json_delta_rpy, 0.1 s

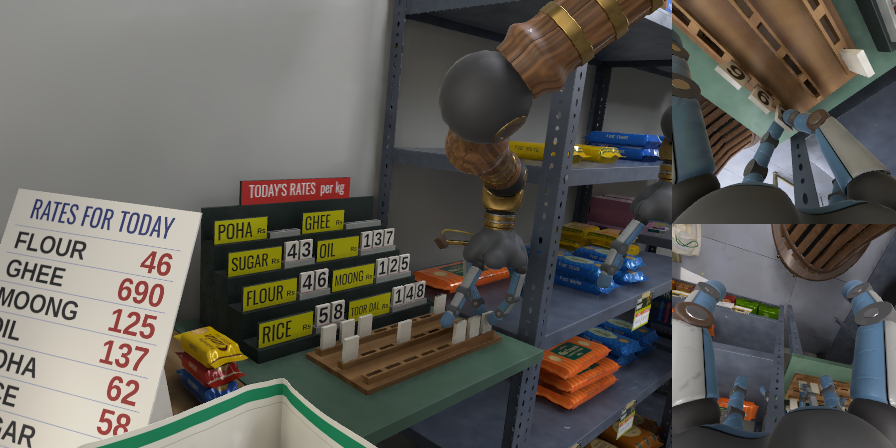R 399 79 181, 0 0 -100, 0 100 0, 195, tips 0 -110 179, 109 0 179, 0 109 179, -109 0 179. L 544 326 60, 0 -1 -100, 85 53 0, 3, tips 0 11 180, 146 0 158, 0 -12 181, -146 0 157. Base. Camera -397 847 436, 96 -20 -20, -19 -98 7

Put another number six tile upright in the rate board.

{"left": {"grip": 0.00, "index": {"index_x": -3.0, "index_y": 0.0, "index_z": 3.0}, "ring": {"ring_x": 2.0, "ring_y": 0.0, "ring_z": 2.0}}}
